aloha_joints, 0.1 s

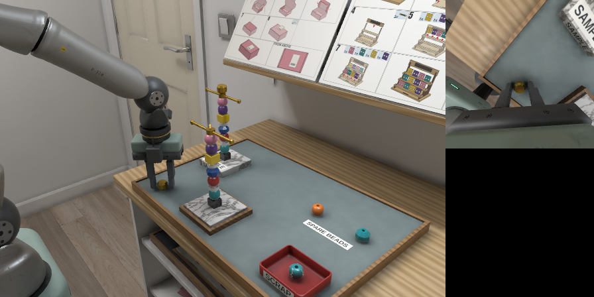R joints -15 4 -22 125 2 52 -56, 405 -43 38, 0 0 -100, 74 -67 0, 34. Torso joints 376. Camera 30 -779 525, 54 71 -44, 78 -62 -4
[-0.253, 0.063, -0.384, 2.175, 0.029, 0.907, -0.981, 0.31, 0.376]

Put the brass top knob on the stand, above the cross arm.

[-0.253, 0.061, -0.383, 2.173, 0.029, 0.910, -0.980, 0.00, 0.376]
